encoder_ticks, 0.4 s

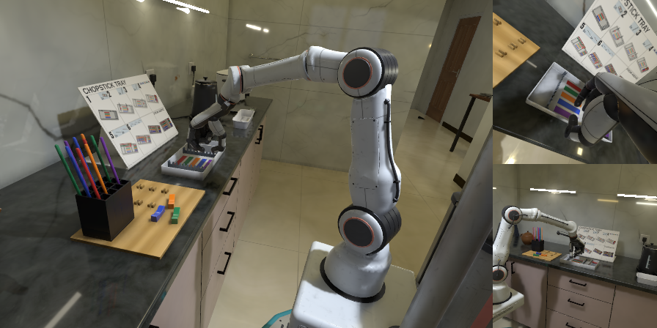R joints 24 10 97 1 55 -55, 618 -195 906, -12 -9 -99, 99 11 -13, 11, tips 24 44 155, 25 90 156, 9 61 105, -14 57 93, -30 55 84. Torso joints 331. Base. Camera 162 647 1309, 31 -85 -42, -92 -37 9
2325,2160,3149,2063,2669,1424,11,24,44,155,25,90,156,9,61,105,-14,57,93,-30,55,84,331,0,0,2048

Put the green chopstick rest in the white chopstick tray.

2224,2016,3336,2167,2565,1444,11,24,43,155,25,89,156,9,62,105,-14,57,93,-30,55,84,331,0,0,2048
